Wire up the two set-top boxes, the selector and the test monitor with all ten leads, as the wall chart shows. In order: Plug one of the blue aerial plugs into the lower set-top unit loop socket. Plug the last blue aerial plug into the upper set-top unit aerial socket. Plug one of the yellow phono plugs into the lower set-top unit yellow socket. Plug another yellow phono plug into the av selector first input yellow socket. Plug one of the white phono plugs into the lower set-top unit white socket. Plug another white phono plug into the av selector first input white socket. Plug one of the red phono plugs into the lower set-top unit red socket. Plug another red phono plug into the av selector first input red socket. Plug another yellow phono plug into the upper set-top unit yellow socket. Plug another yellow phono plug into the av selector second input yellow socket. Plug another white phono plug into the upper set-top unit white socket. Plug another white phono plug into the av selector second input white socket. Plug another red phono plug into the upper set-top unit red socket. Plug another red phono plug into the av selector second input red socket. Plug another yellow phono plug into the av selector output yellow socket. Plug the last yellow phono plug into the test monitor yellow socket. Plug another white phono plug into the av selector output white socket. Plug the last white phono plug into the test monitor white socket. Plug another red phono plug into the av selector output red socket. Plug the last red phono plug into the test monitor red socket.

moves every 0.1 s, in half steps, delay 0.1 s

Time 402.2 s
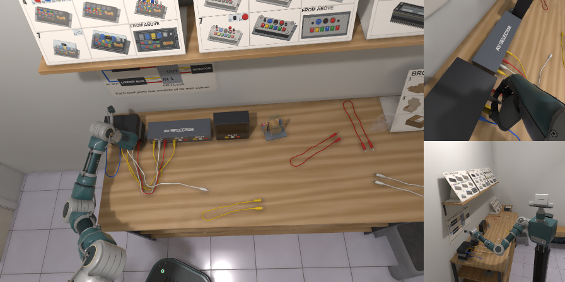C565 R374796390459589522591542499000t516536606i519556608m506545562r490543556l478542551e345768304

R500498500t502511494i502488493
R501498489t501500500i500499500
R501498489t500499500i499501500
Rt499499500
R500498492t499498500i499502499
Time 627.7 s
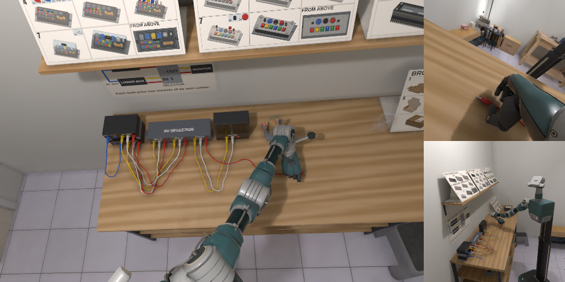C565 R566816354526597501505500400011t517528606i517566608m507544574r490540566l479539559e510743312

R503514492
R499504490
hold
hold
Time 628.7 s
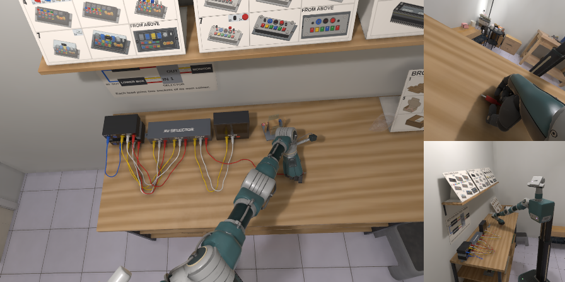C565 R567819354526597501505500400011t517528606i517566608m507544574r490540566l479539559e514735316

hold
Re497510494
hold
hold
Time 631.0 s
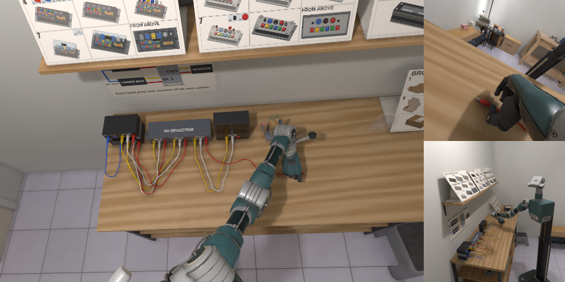C565 R563809353526597502505500400011t517528606i517566608m507544574r490540566l479539559e508750307

R478476496
R488488495
hold
R499498496
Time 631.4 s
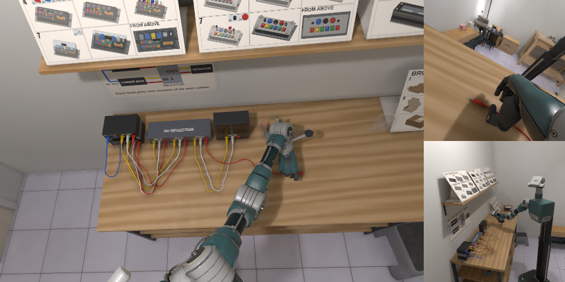C565 R560807353526597501504500400011t517528606i517566608m507544574r490540566l479539559e506752306

hold
R500500497
R507510499
R516520499
R523532498499498499500
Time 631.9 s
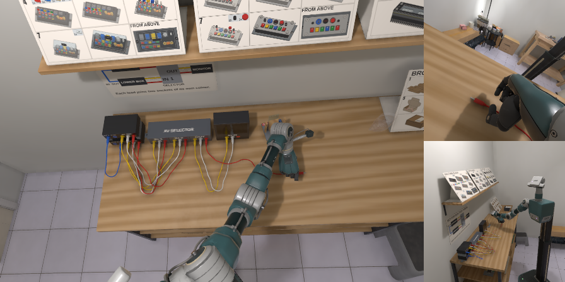C565 R562809353526597501504500400011t517528606i517566608m507544574r490540566l479539559e507750308

R524536497
R519532497
R511522498
R505512493e527428533
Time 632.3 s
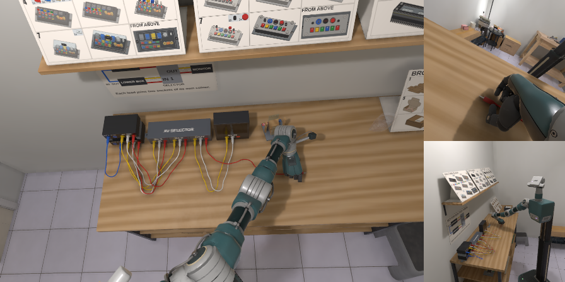C565 R567817354526596501505499400011t517528606i517566608m507544574r490540566l479539559e512738315

R499504487e516456518
hold
hold
hold
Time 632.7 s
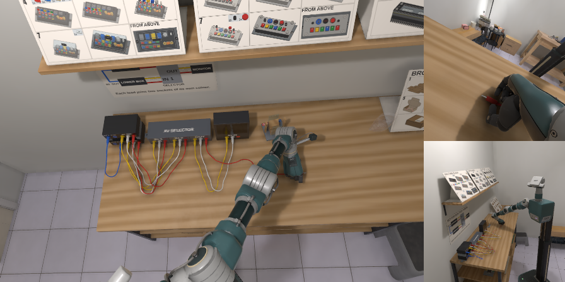C565 R567818354526597501505500400011t517528606i517566608m507544574r490540566l479539559e514732317

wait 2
R496496490e500510494
R498500489503500500500e496530487
Re494534484
hold
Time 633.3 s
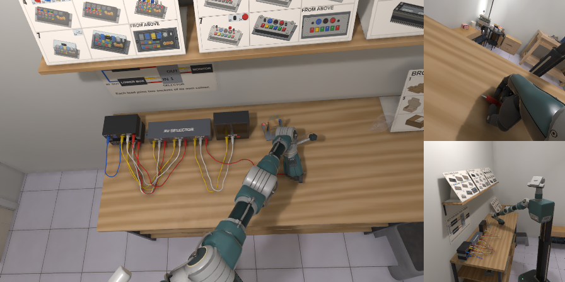C565 R567818354526597502505500400011t517528606i517566608m507544574r490540566l479539559e513737315

R496496490500500500500
hold
hold
hold
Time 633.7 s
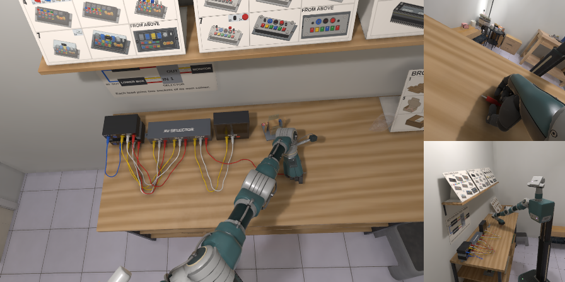C565 R567819353526597502505500400011t517528606i517566608m507544574r490540566l479539559e513737315

R495494491
hold
R495494491
R498492491
R498492491
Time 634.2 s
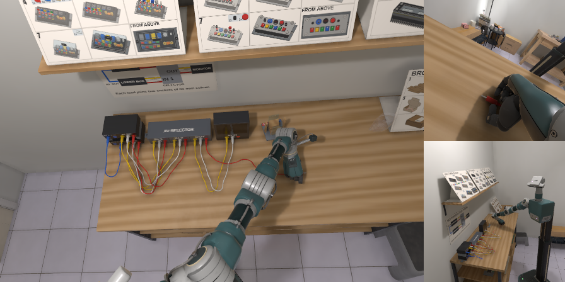C565 R567818353526597501505500400011t517528606i517566608m507544574r490540566l479539559e513738314

R498490491
hold
R496492493
R496494493
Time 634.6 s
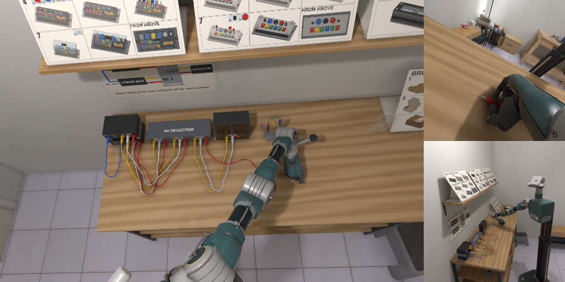C565 R567818353526597502505500400011t517528606i517566608m507544574r490540566l479539559e512740313

hold
hold
hold
hold
R496478493
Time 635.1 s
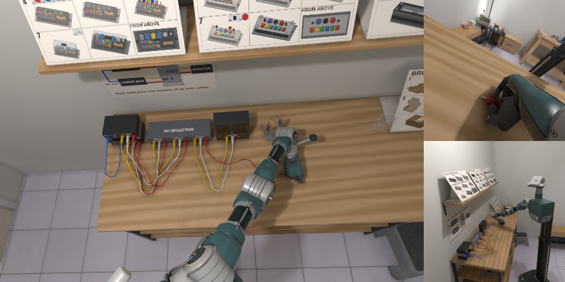C565 R567818353526597502505500400011t517528606i517566608m507544574r490540566l479539559e512740313

R493460493
R481454493
R471456494
R468466494
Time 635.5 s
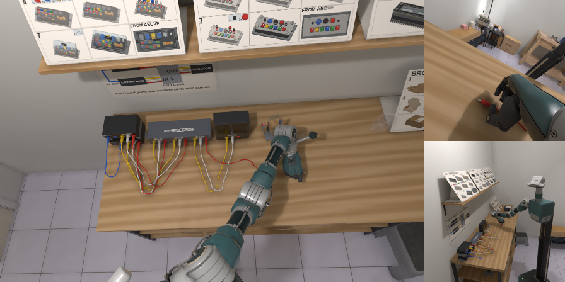C565 R564809353526597502505501400011t517528606i517566608m507544574r490540566l479539559e508750307

R476478494
R486488496
hold
R499498496
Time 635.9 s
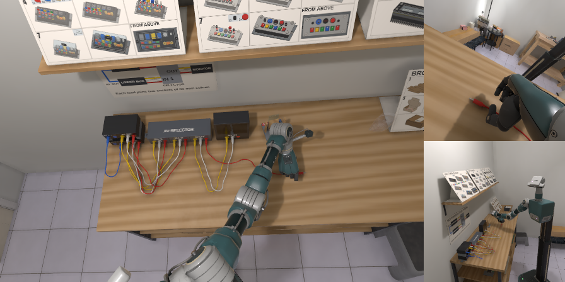C565 R560806353526597502505500400011t517528606i517566608m507544574r490540566l479539559e506752306

hold
R500500497
R506510497
R516522499
R523532498499500501500
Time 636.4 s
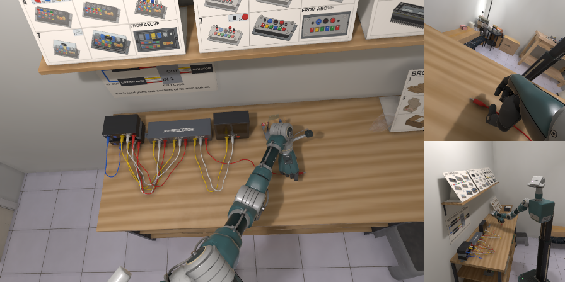C565 R561808353526596501505500400011t517528606i517566608m507544574r490540566l479539559e507750307

R524536500
R517532498
R509524495
R503512489e525432534
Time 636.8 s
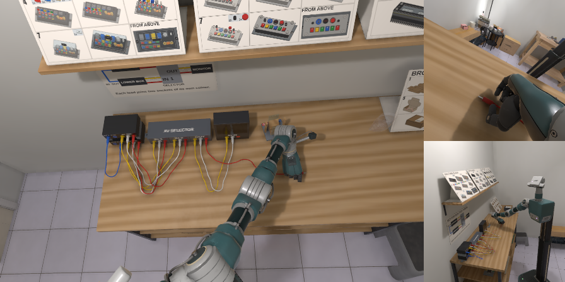C565 R566816354526597500505499400011t517528606i517566608m507544574r490540566l479539559e512738314

Re519454521
R496496490
hold
hold
